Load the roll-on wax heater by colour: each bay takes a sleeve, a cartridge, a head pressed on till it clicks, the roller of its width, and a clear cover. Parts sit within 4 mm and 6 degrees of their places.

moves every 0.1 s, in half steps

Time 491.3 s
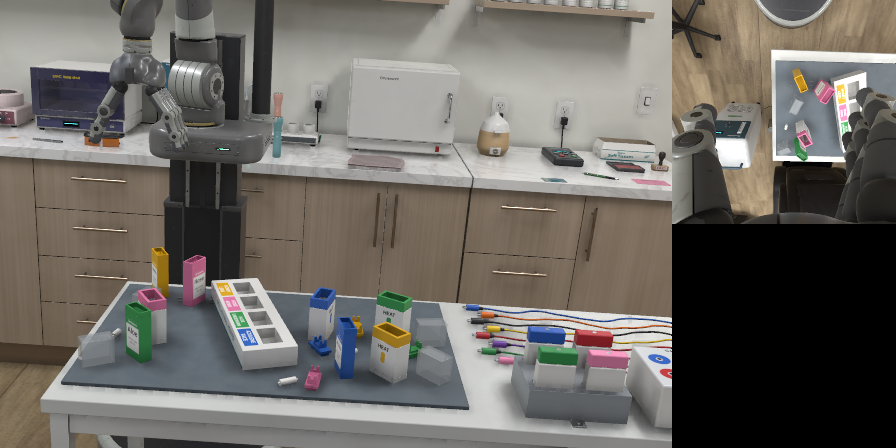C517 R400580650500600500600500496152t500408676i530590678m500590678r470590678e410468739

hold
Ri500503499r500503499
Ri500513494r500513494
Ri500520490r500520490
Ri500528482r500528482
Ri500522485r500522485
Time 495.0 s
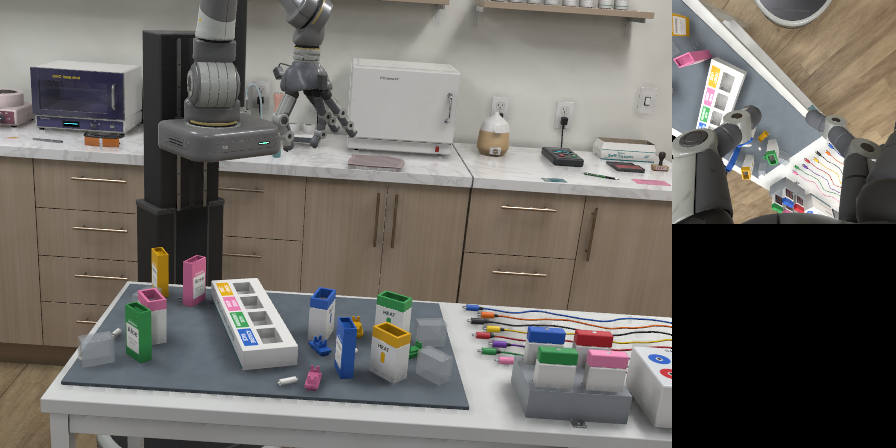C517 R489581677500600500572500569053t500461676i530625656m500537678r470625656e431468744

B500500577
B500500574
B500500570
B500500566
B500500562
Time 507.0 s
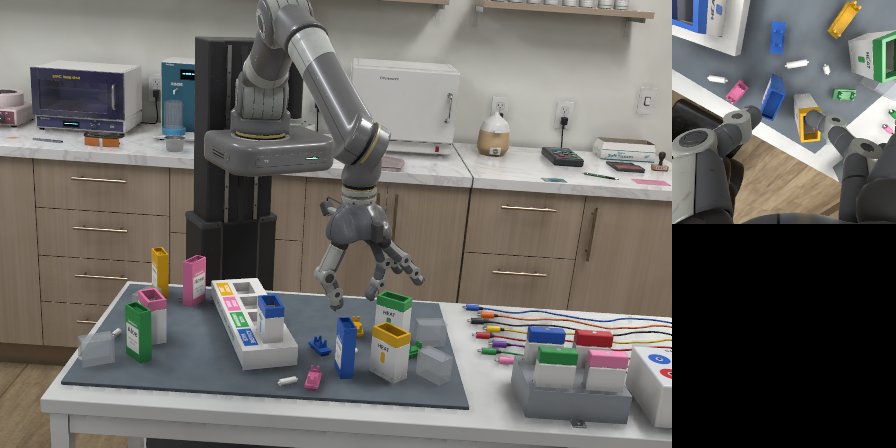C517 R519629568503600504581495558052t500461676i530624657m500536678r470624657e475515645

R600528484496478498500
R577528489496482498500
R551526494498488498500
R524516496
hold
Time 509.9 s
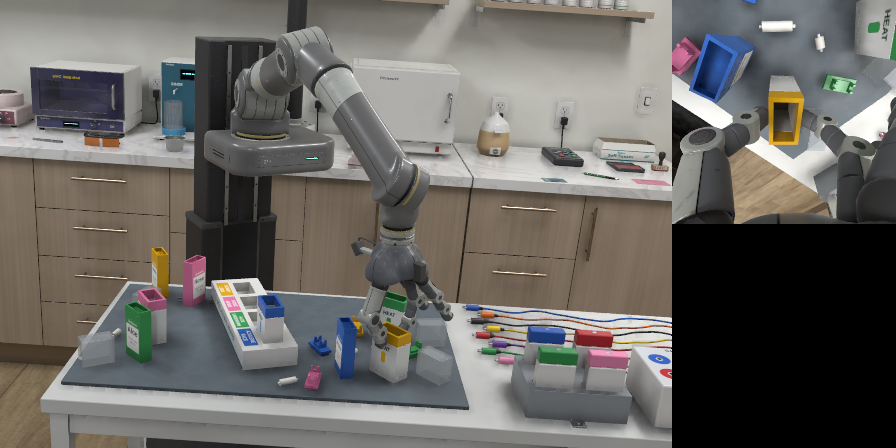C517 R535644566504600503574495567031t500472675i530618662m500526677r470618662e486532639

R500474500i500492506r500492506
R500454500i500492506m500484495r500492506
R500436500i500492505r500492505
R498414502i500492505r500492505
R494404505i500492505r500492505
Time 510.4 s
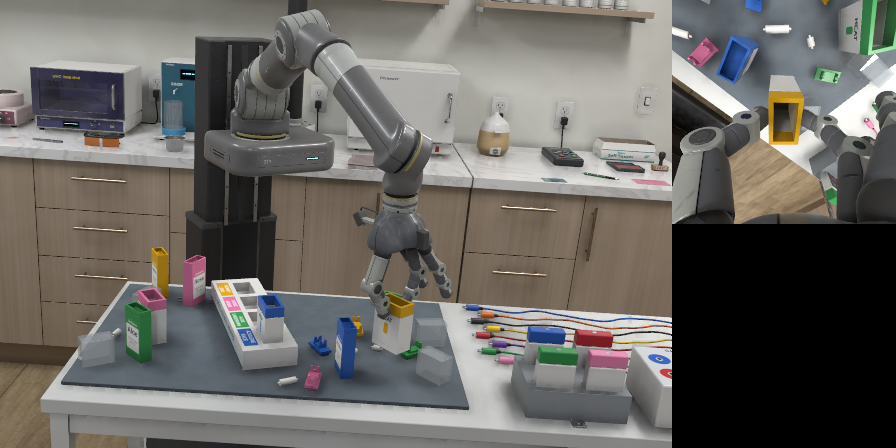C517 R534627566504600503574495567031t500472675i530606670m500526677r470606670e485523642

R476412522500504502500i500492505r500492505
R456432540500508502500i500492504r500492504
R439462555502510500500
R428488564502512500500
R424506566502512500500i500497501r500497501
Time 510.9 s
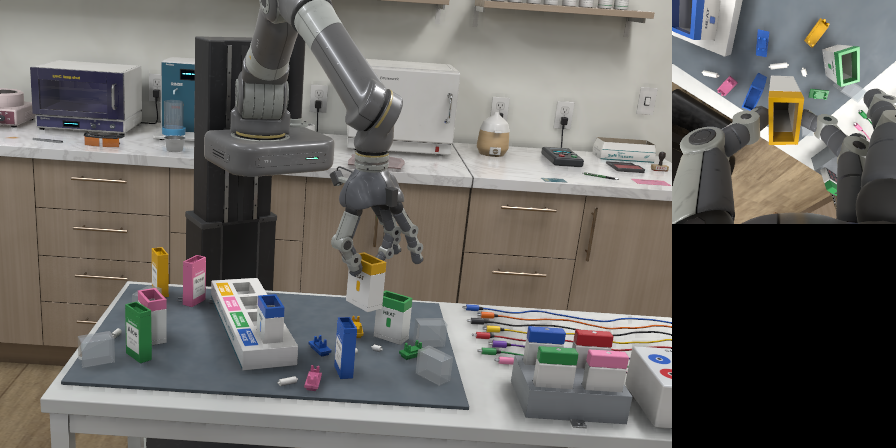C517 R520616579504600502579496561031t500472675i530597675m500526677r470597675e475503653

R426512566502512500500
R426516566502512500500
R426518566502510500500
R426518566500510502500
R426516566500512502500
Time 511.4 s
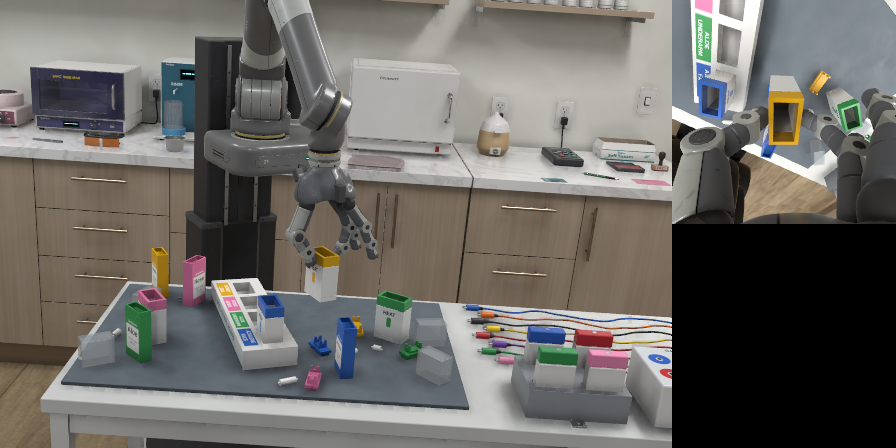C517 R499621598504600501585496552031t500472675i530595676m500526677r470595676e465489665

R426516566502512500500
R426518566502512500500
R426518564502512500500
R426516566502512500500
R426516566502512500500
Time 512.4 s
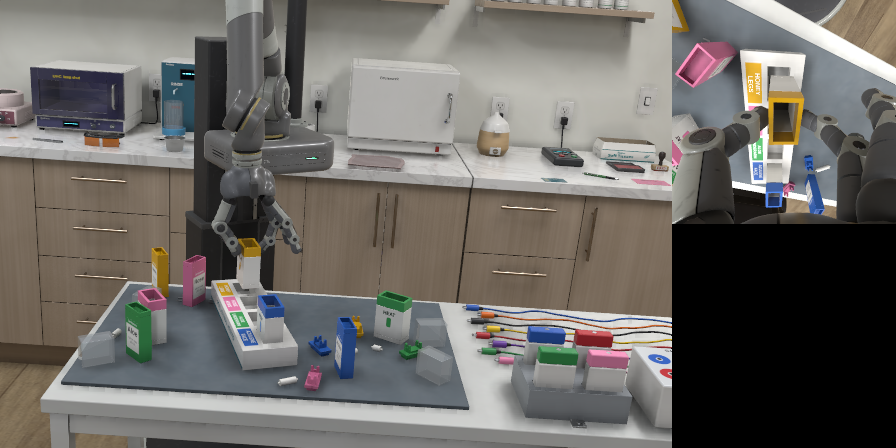C517 R461631633505600501595495532031t500472675i530595676m500526677r470595676e450478683

R483512515
hold
hold
R500500500
hold
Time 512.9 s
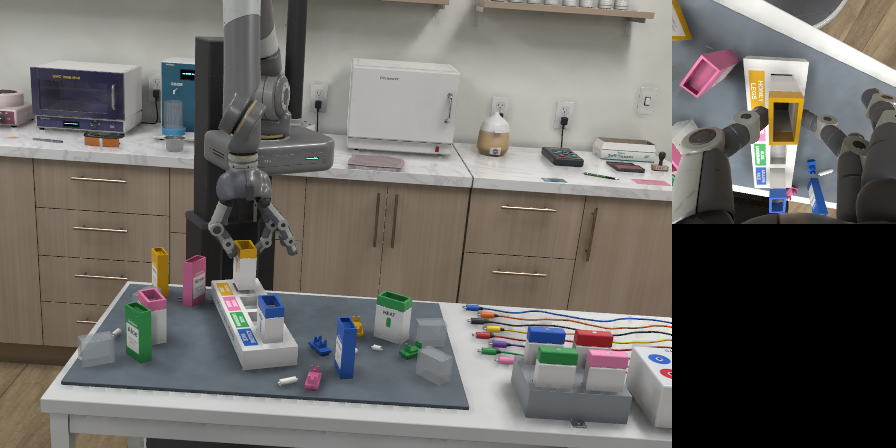C517 R460632634505600501595495532031t500472675i530595676m500526677r470595676e449478682

R500506500
R500514500500502498500
R500524500
R498530500500500498500
R500526500
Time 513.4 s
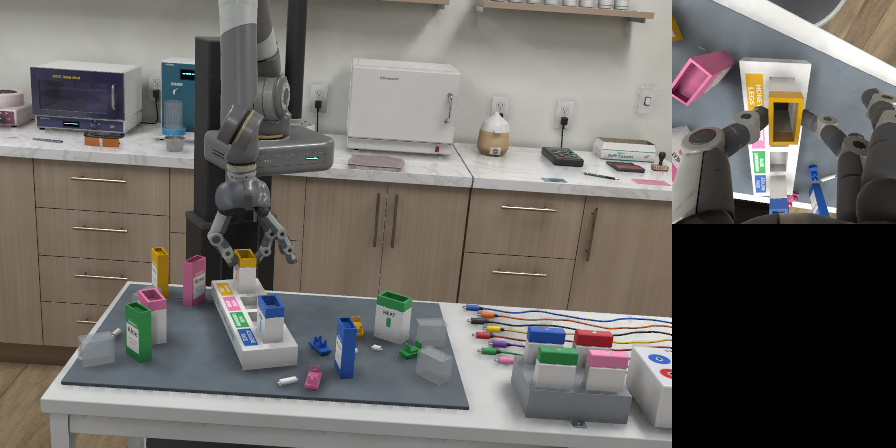C517 R460638634506600502595494531031t500472675i530595676m500526677r470595676e448481678

R500518500
R500508500
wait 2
Rt500508498m500487497
R500500500t500503499m500496499
R500498500t500499500m500501500
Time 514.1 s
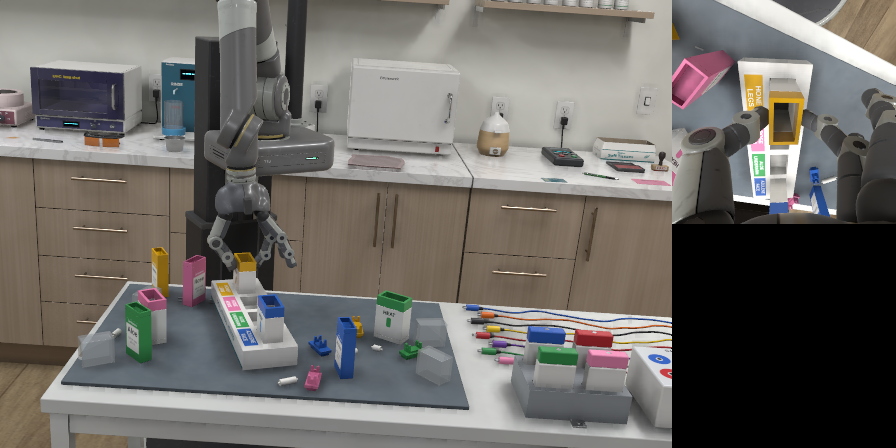C517 R460640634506600501595494531032t500472675i530595676m500527678r470595676e448482676

R500494500t500498500m500502500
R500478500t500497500m500503500
R502458500t500496500m500503500
R508436499500508500500t500491500i500514493m500507500r500514493
R518424496500516500500i500517491r500517491
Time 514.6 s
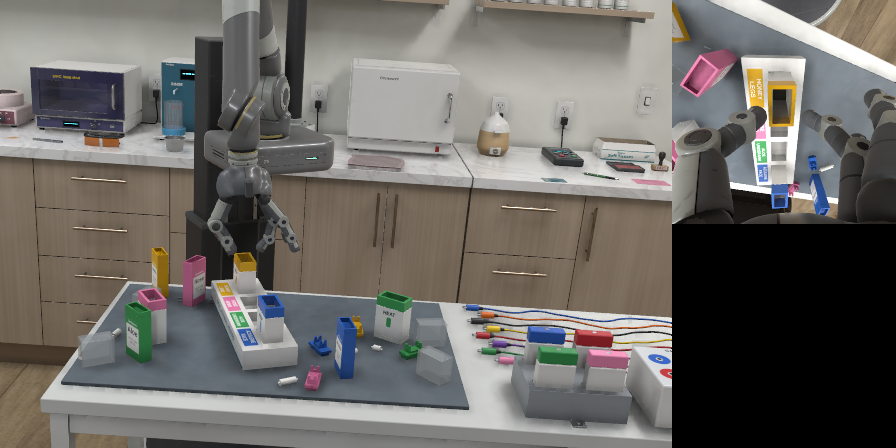C517 R461628633506600501596494527044t500466676i530602673m500533678r470602673e449477684

R537438487500532500500i500517490m500505500r500517490
R554462480502546500500i500515489r500515489
R560486477502552500500i500513490r500513490
R562500477500554500500i500510492r500510492
R562508479500554500500i500506495r500506495
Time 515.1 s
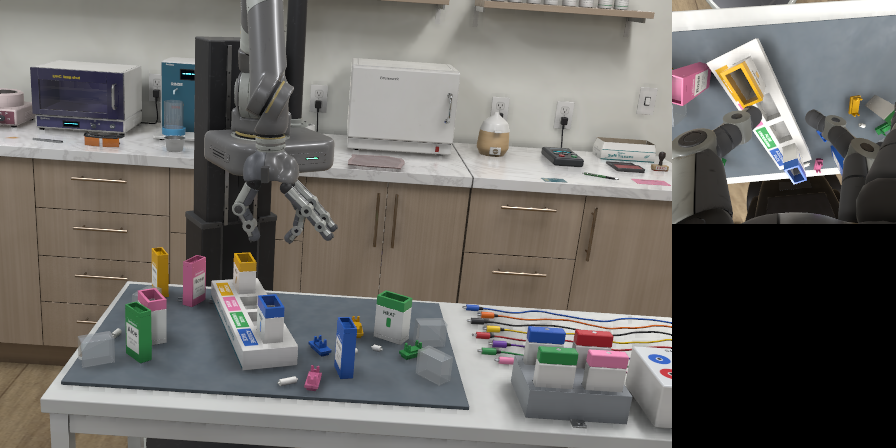C517 R476622628505600498598494482051t500461676i530623659m500536678r470623659e457475689

R562510481500554500500
R560510479500554500500
R560510479500552500500
R560510479500552498500
R560510479500554498500
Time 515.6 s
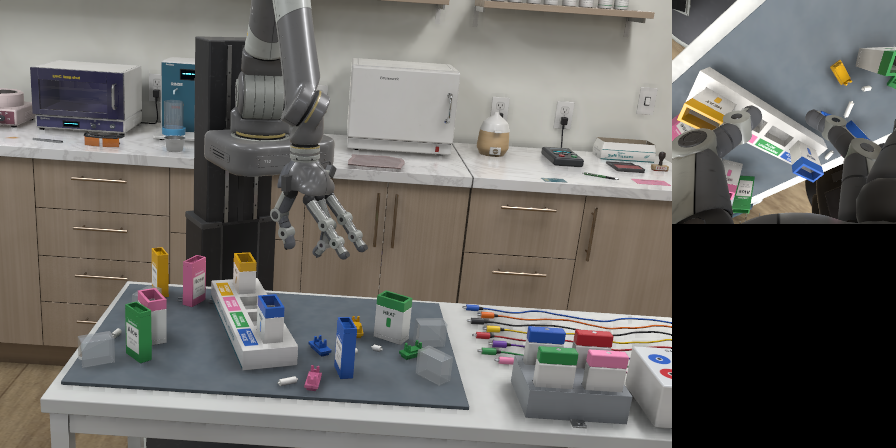C517 R493625622504600497576495435052t500461676i530624657m500536678r470624657e468478683

R560512479500554500500
R562512479500552500500
R562510479498552500500
R560510479498554500500
R560510479500554500500
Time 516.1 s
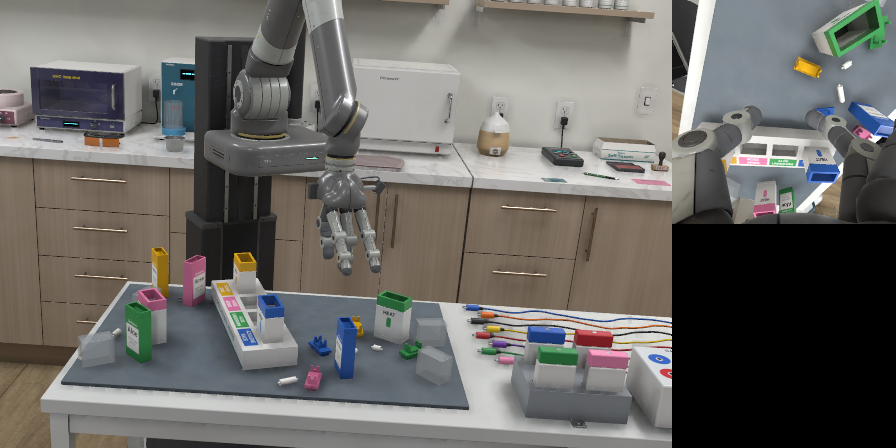C517 R510628615501600495533495406052t500461676i530624657m500536678r470624657e482483678

R560510477500552500500
R560510477498552500500
R560510479498552498500
R560510481500552498500
R560512479500554500500e562534501
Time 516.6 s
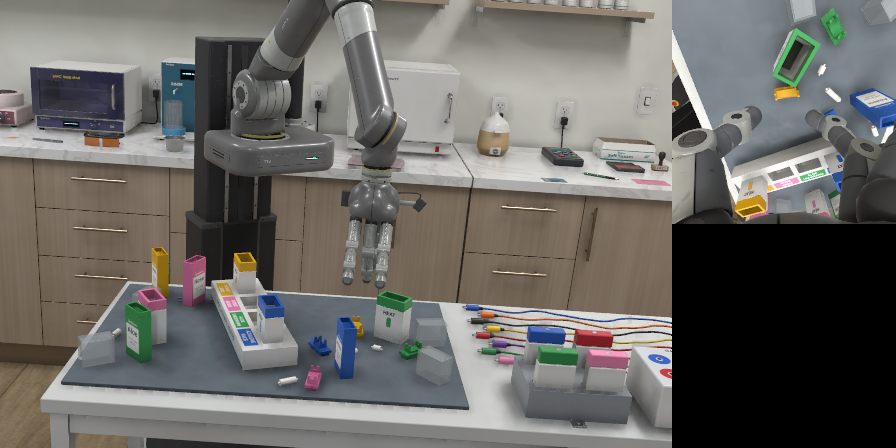C517 R526631609499600496482496402052t500461676i530624657m500536678r470624657e497491676

R562512477500554500500
R560512479498550500500
R546516484498540500500
R529518488498526498500
R514512495500512498500
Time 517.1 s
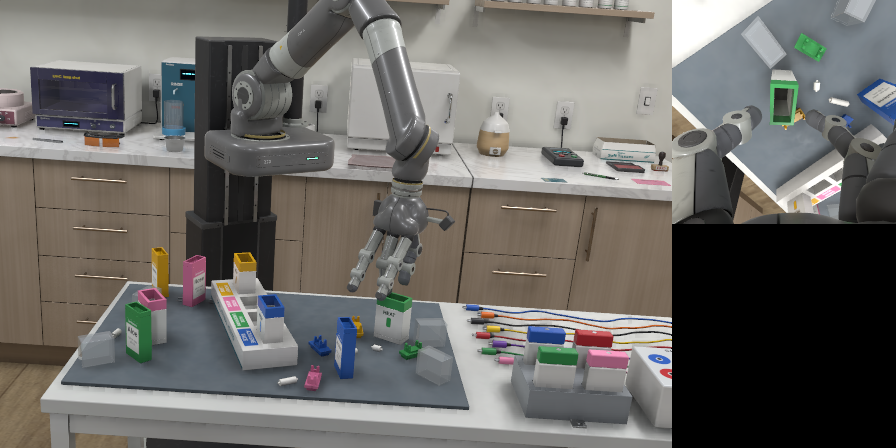C517 R539635605497600496447495415052t500461676i530624657m500536678r470624657e511500676

hold
hold
R498500500498500500500
hold
hold
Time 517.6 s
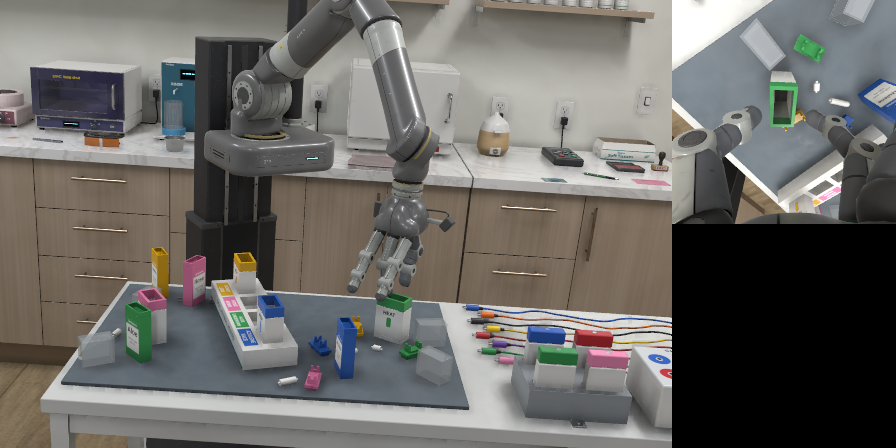C517 R539635604497600496447495416052t500461676i530624657m500536678r470624657e511501676

R500526500
R500552502
R500548500
R498526500
R498508502500500500500
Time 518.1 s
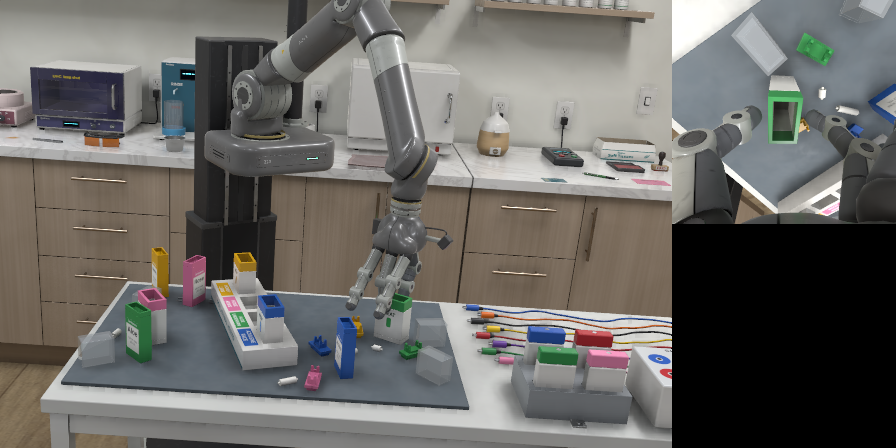C517 R539644605497600496447495416052t500461676i530624657m500536678r470624657e513506672

hold
hold
hold
R500500500t500504500m500496500
Rm500495500
Rt500504500
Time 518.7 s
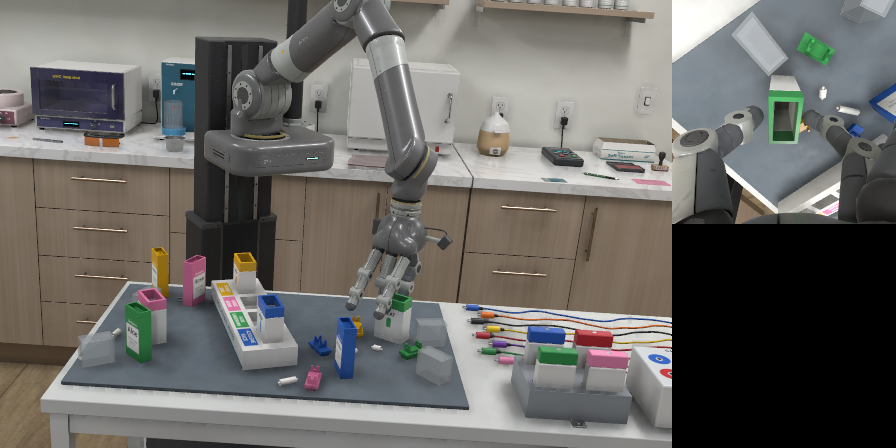C517 R539644605497600496447495416046t500464676i530624657m500533678r470624657e514506672

Rt500504500m500495500
Rt500504500m500495500
Rt500504500
Rt500504500m500496500
Rt500504500m500496500
Rt500504500m500495500
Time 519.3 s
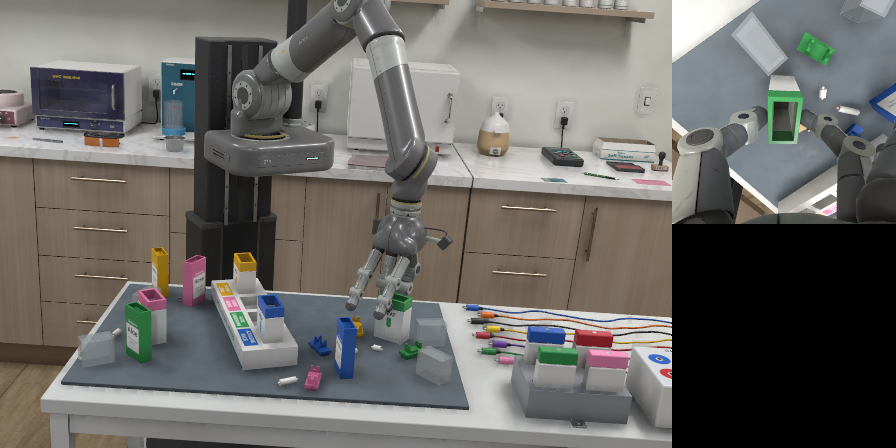C517 R539644605497600496447495416033t500470676i530624657m500526678r470624657e514506672

Rt500499500m500499500
Rt500504499i500498502m500493498r500498502
Rt500508498i500493506m500487496r500493506
R500498500t500512497m500483494
R500488500i500492506r500492506
R498474500t500512496i500492506m500483494r500492506
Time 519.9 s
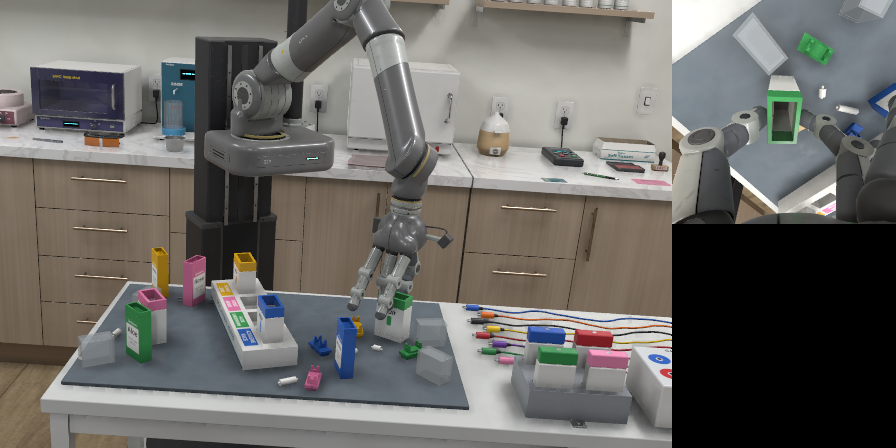C517 R539643605497600496447495416031t500471676i530616664m500525678r470616664e513505673

R494452499500502500500i500492506r500492506
R484432497500504500500i500492505r500492505
R462422495500512500500t500511497i500492505r500492505
R438422493500518500500i500492505r500492505
R419436489500524500500i500492505r500492505
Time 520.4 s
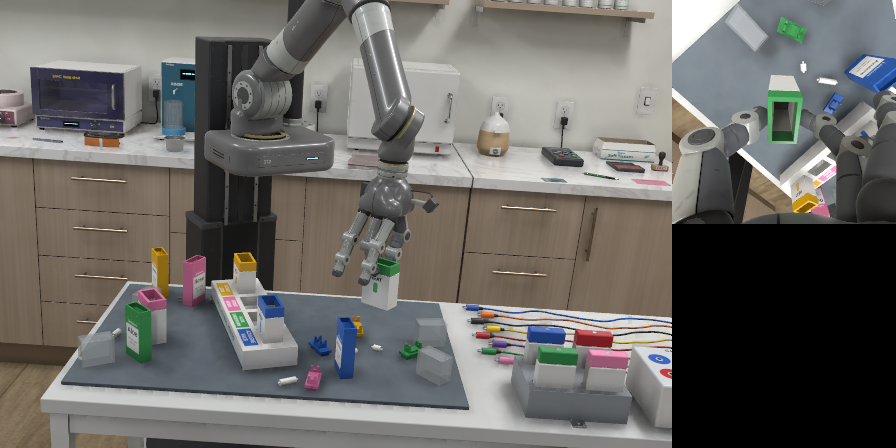C517 R528624604497600496438495422030t500471675i530605672m500525678r470605672e506494679

R407450488502528502500i500492504r500492504
R401462488502530502500
R401468488500530500500
R399470487500530502500i500496501r500496501
R399470487500530502500
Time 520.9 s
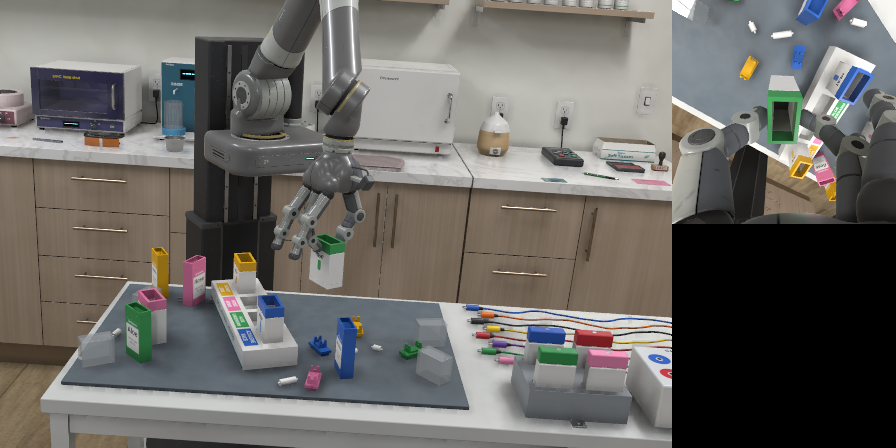C517 R500614600496600497418494443030t500471675i530596676m500525678r470596676e495487681

R399472487500530502500
R399480487500530502500
R401502488500528500500
R409528488500526500500
R439564491500518502500
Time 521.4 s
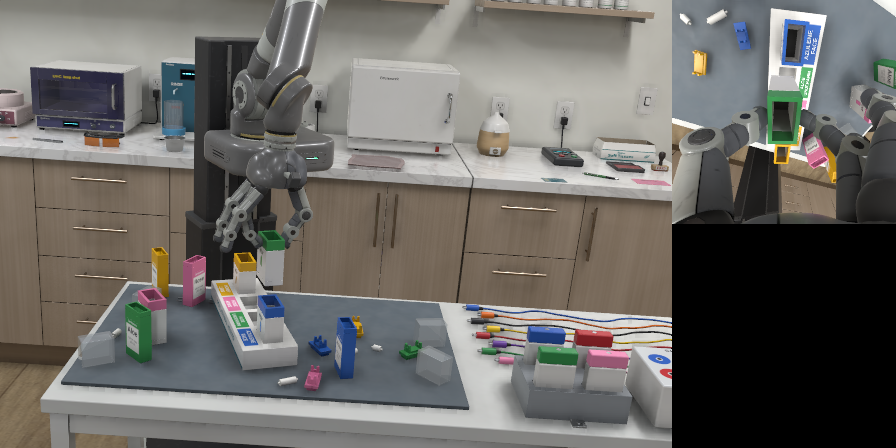C517 R476614598495600498406495465030t500471675i530594676m500525678r470594676e487485678

R474588496500508502500
R494584499
R500562500
R500532502
hold
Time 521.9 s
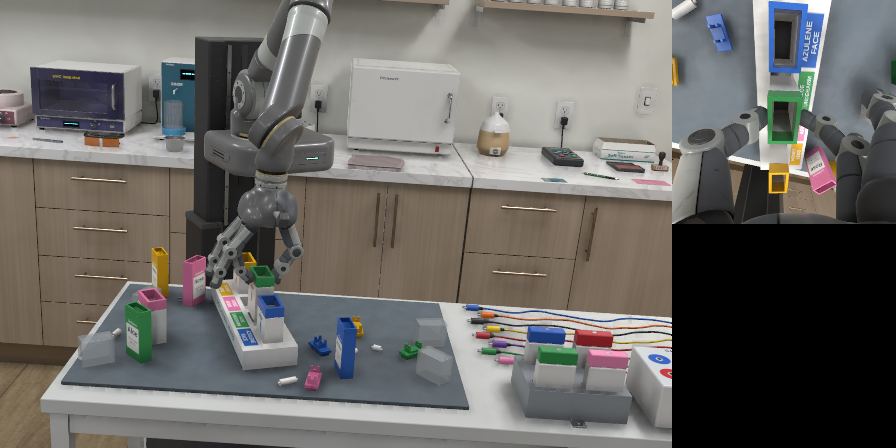C517 R472632597494600498405494469030t500471675i530594676m500525678r470594676e489494667

hold
R502498500
hold
hold
R500506498500500498500
R500514498
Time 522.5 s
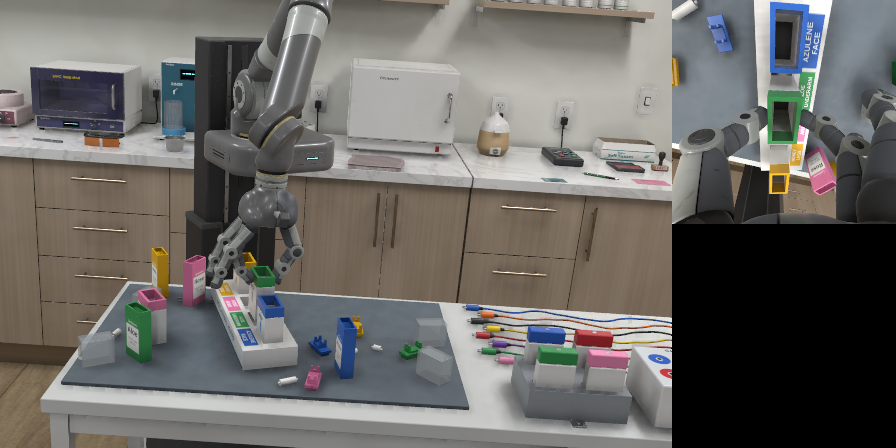C517 R472633597495600498405494469030t500471675i530594676m500525678r470594676e489494667

R500522498500500498500
R500528500
R500526500
R500518500
R500508500
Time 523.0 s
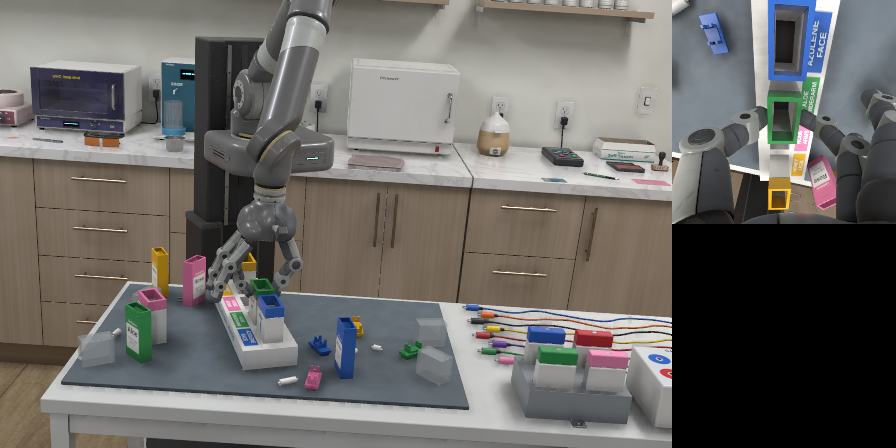C517 R472639597496600498405495469030t500471675i530594676m500525678r470594676e489497663

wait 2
Rt500509498m500487496
R500500502t500503499m500495499
R500498502t500499500m500501500
R500494500t500498500m500502500
R500478500t500496500m500503500
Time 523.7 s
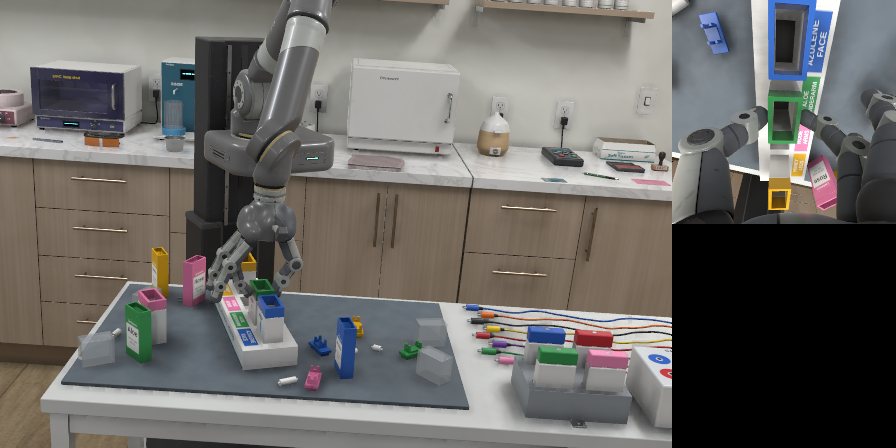C517 R472639597496600498405495469034t500470676i530594676m500527678r470594676e489497664

R498456500t500496500m500503500
R486438499t500491500i500514493m500509500r500514493
R470430495502496500500t500494500i500517491r500517491
R441448489502492500500i500521488r500521488
R413476485500490500500t500498500i500515490r500515490
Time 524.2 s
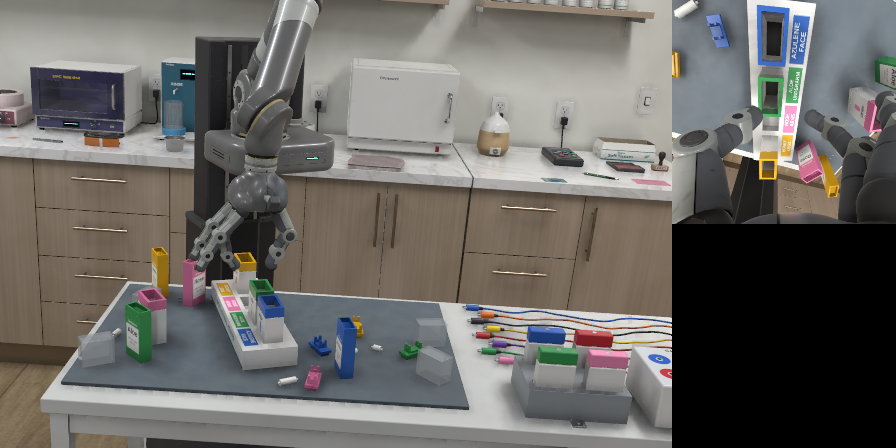C517 R465624596496600498406495466050t500462676i530610668m500536678r470610668e484490670

R399502483500488500500i500512491r500512491
R399516483502488500500i500509493r500509493
R403524484502488500500i500506495r500506495
R403528484500488500500
R401528484498488500500i500501499r500501499
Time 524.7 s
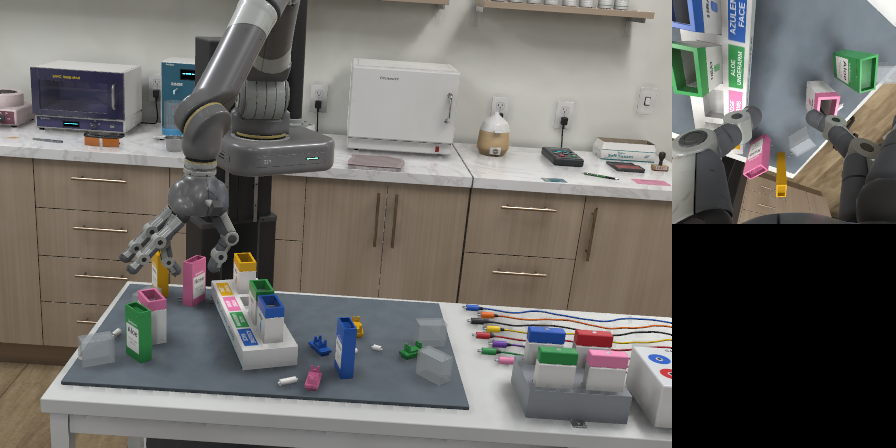C517 R438628591496600499411496455052t500461676i530624658m500537678r470624658e470494660

R405528486498488500500
R427528490498490502500
R453526492
R476514496500498500500
hold
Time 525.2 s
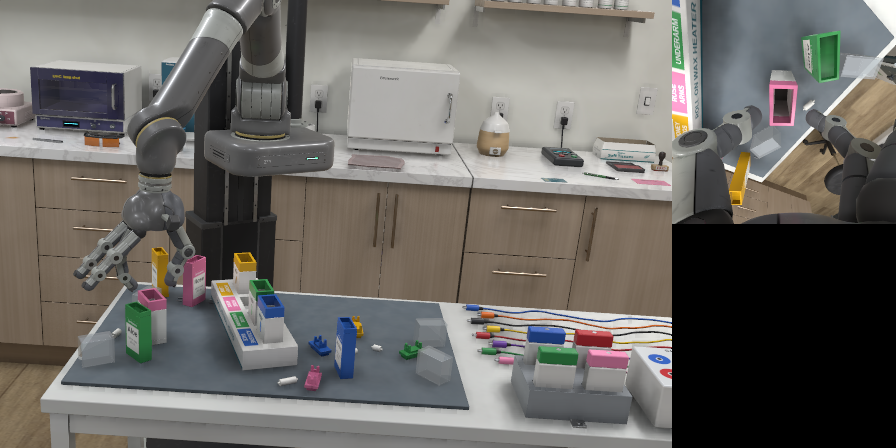C517 R420635589496600498415496448052t500461676i530625657m500537678r470625657e459500654

hold
hold
R502500500
R500506500
R502530500
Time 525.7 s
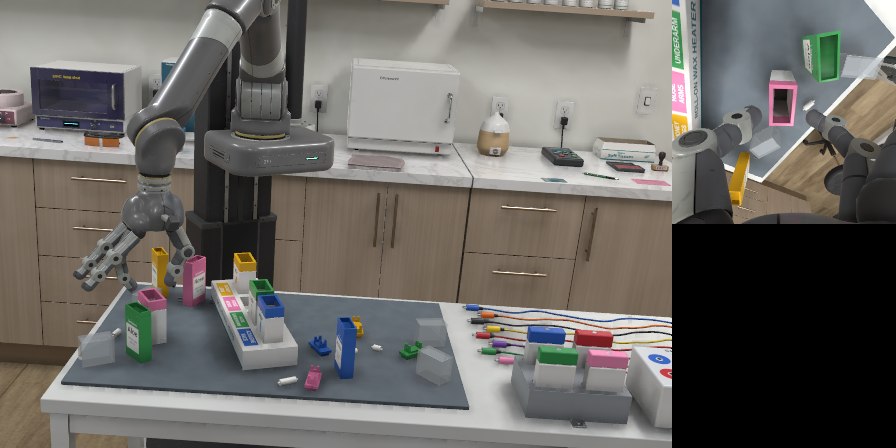C517 R420635589496600498415496448052t500461676i530625657m500537678r470625657e459500654

R504552500
R502544500
R498524500
R498510502
hold
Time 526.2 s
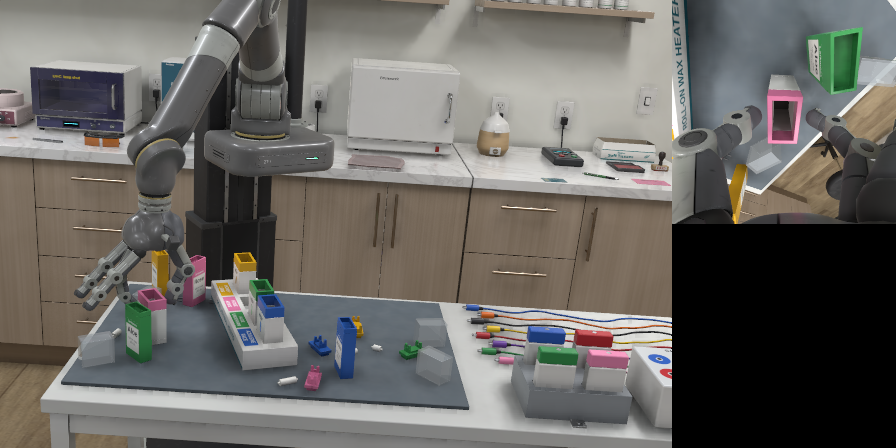C517 R420645589496600498415496448052t500461676i530625657m500537678r470625657e458505649

R502500500
hold
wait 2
Rt500505500m500495500
hold
Rm500495500
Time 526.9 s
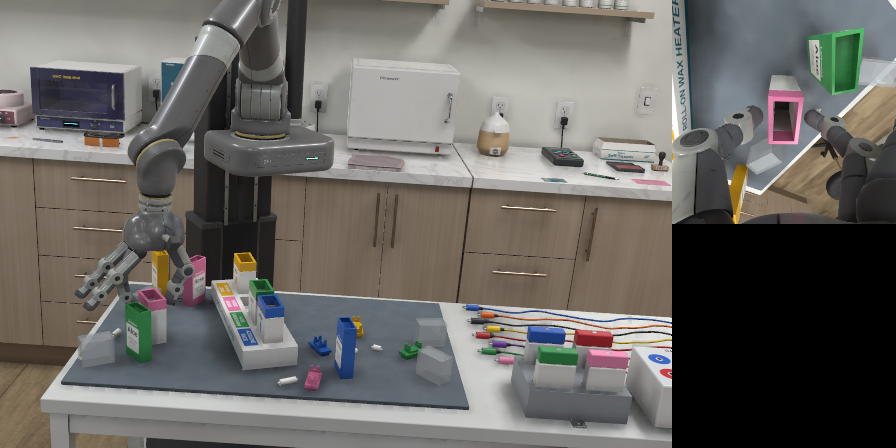C517 R420645589496600498415496448046t500464676i530625657m500534678r470625657e458505650

Rt500505500m500495500
Rt500505500m500495500
Rt500505500m500495500
Rt500505500m500495500
Rt500505500m500495500
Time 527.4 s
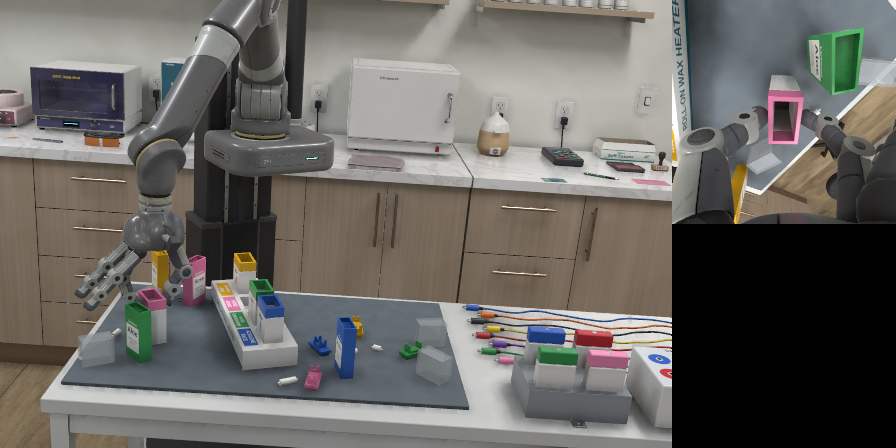C517 R420645589496600498415496448033t500471676i530625657m500527679r470625657e458505650

Rt500501500m500497499
Rt500505498i500496504m500491497r500496504
Rt500509497i500493506m500484495r500493506
Rt500511496i500493506m500482494r500493506
R500494500t500512497i500492506m500482494r500492506
R500482500i500492506r500492506
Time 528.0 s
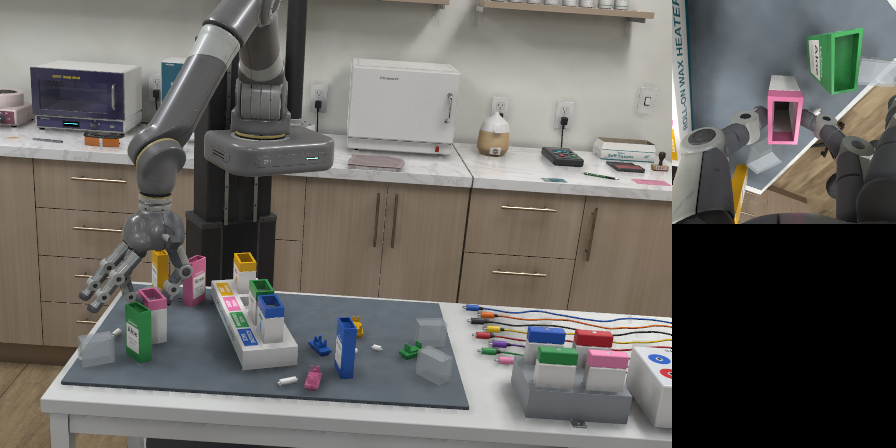C517 R420644589496600498415496448031t500472676i530616664m500525678r470616664e458504650

R504464502i500492506r500492506
R509446507i500492505r500492505
R525430516500504502500i500492505r500492505
R546426528500508500500i500492505r500492505
R563430537500510500500i500492505r500492505
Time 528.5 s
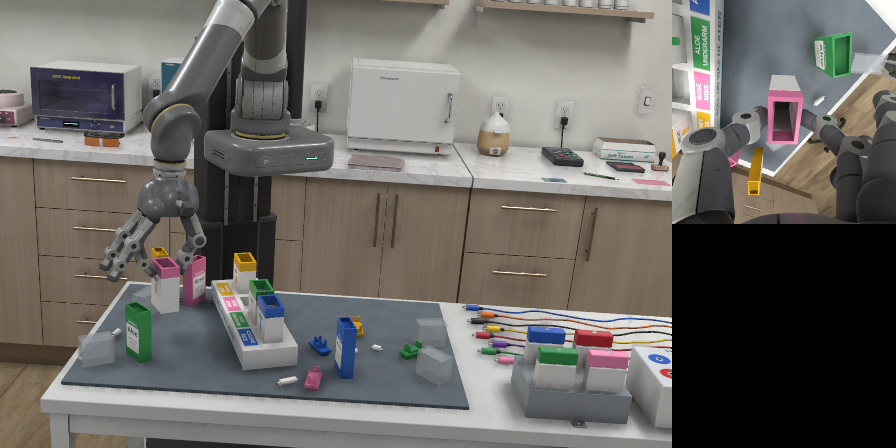C517 R428627593496600497413495452030t500472676i530604672m500526678r470604672e463494659

R573442542502510500500
R576450545502510500500
R580456547502512500500
R582460551502512500500
R584464551502512500500
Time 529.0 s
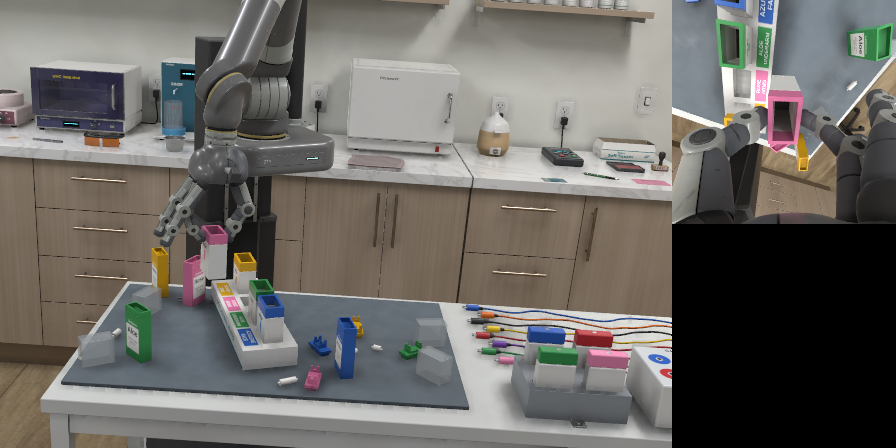C517 R450614606495600497408495461030t500472676i530600675m500526678r470600675e474482678

R582480549502512498500
R580506547502510498500
R563540535502508500500
R537576519
R513586507500502500500
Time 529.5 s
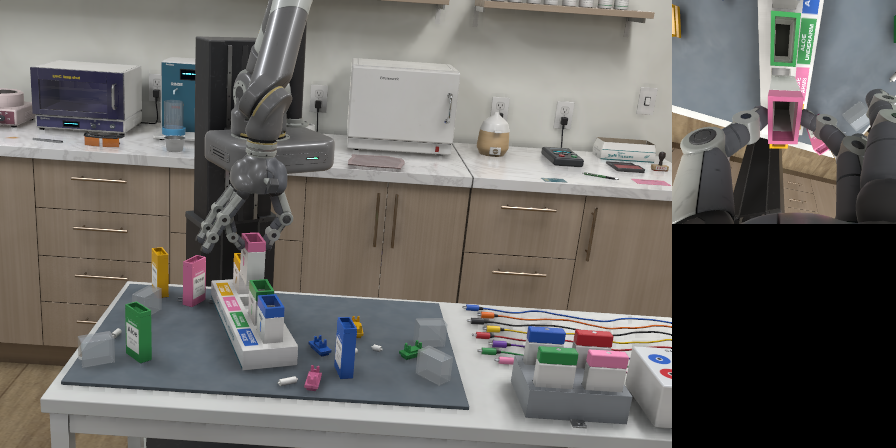C517 R466622615495600499405495468030t500472676i530600675m500526678r470600675e482481683

R502572500
R498544502
R498518502
hold
hold
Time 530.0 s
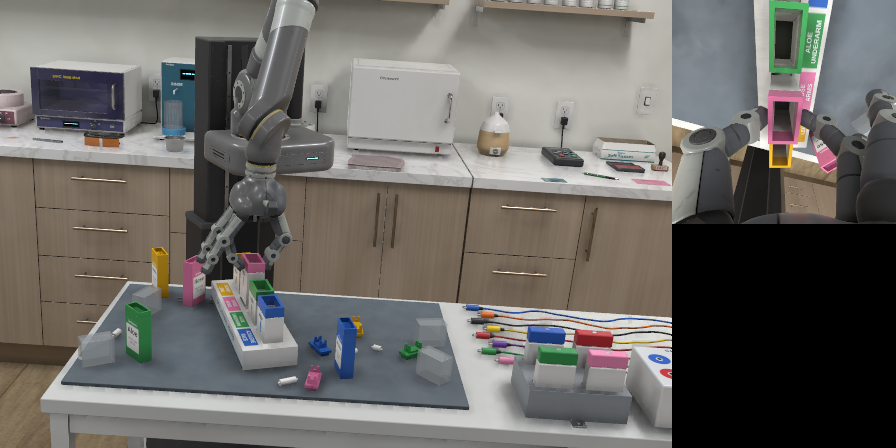C517 R466633616495600498405495469030t500472676i530600675m500526678r470600675e483486676

hold
R500504500500500498500
R500512500500500496500
R500522500
R500528500
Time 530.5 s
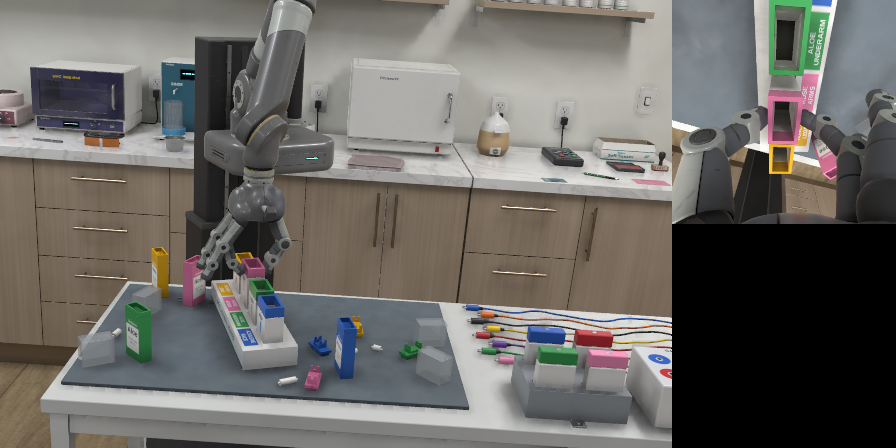C517 R466635616497600499405497469030t500472676i530600675m500526678r470600675e482487673

R500526500
R500518500
R500508500500500500500
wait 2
Rt500509497m500487496
Rt500503499m500495499
R500498500t500499500m500501500
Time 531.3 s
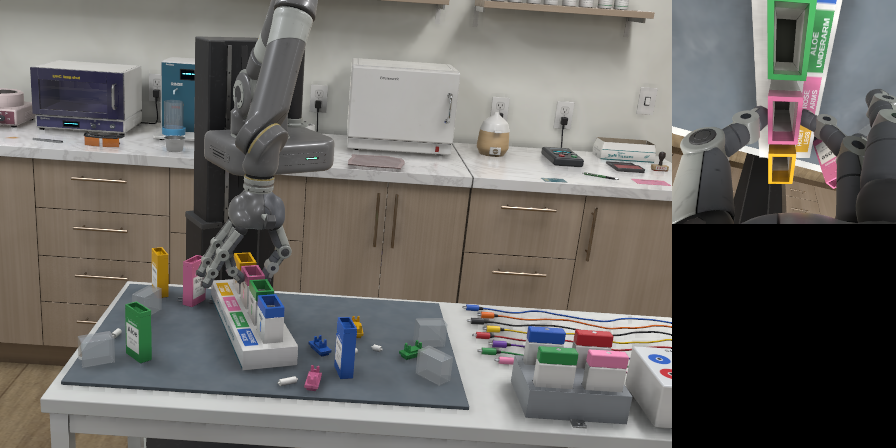C517 R466640615497600499405497469031t500472676i530600675m500526678r470600675e483489670

R500494500t500498500m500502500
R500478500t500497500m500503500
R498458502t500496500m500504500
R491440507t500496500i500512492m500504500r500512492
R477432512500498500500i500518488r500518488
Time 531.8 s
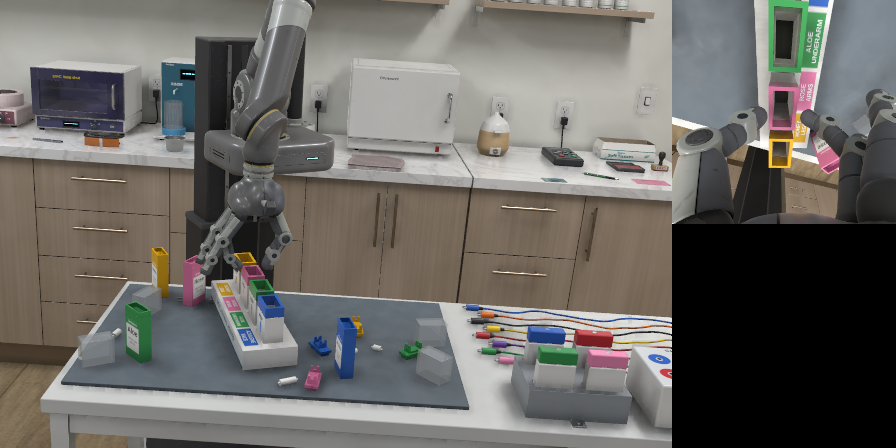C517 R465631616497600498405497469040t500467676i530601674m500531678r470601674e482484677

R452444522500496500500i500519487r500519487
R429464536502494502500i500515489r500515489
R416488541502494502500i500509493r500509493
R414506543500494502500
R414516545500492502500i500502498r500502498
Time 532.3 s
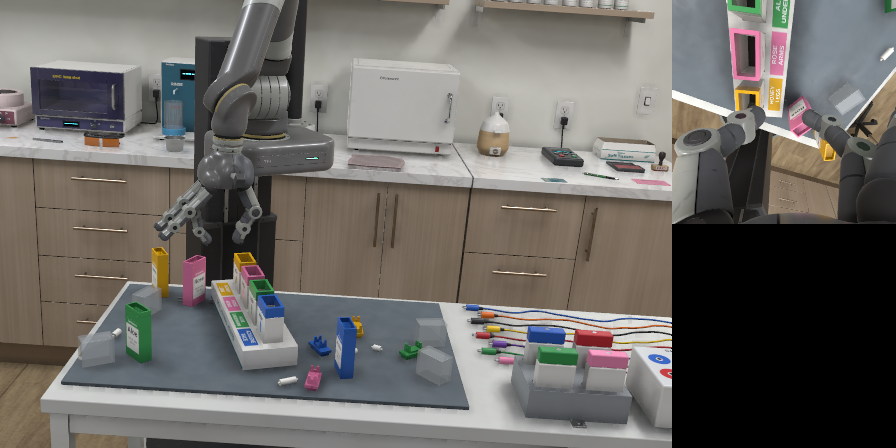C517 R446623626496600498407496464043t500466676i530623658m500532678r470623658e471477685

R414518545500492502500
R414520545500494502500i500501499r500501499
R414520543500494502500i500503497r500503497
R414520543502494502500
R418520541500494502500
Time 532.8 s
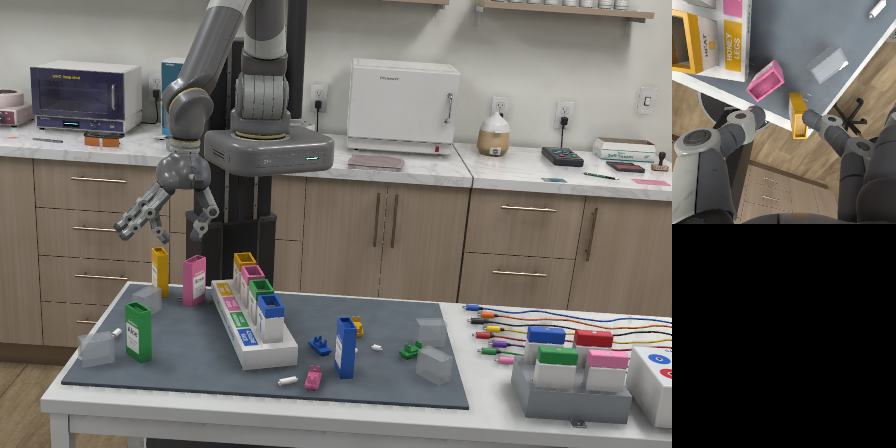C517 R423629638496600498410495457043t500466676i530622659m500532678r470622659e459477683

R437522535500494502500
R458522523
R479512510
R494504501
R500500500
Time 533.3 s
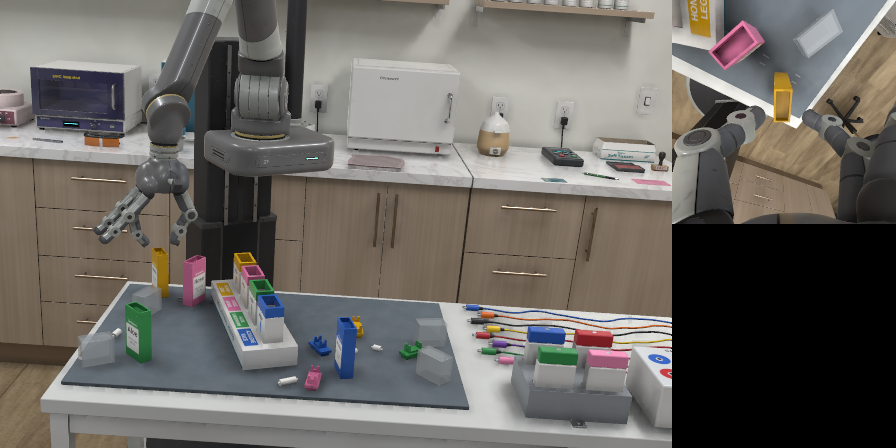C517 R412633644495600497411494455043t500466676i530622659m500532678r470622659e452479681

hold
R500502500
R500522500
R500540500
R500536498
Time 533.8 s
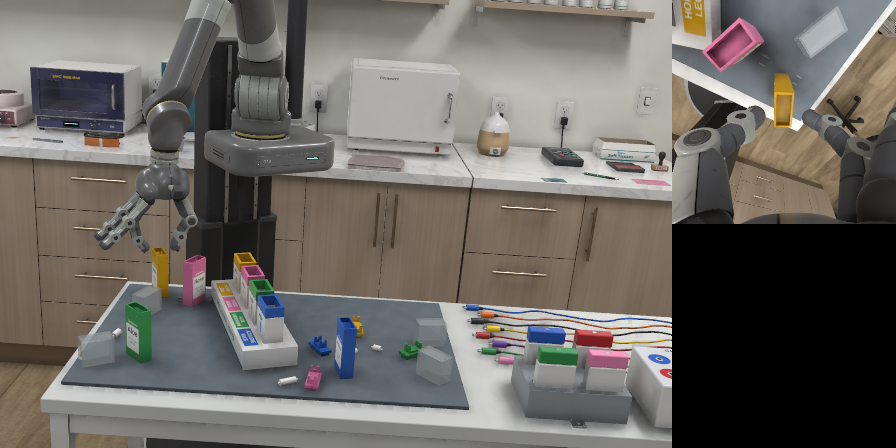C517 R412637644495600498411494455043t500466676i530622659m500532678r470622659e450481677

R500522498
R502510502
hold
hold
hold
Rt500505500i500502498m500495500r500502498
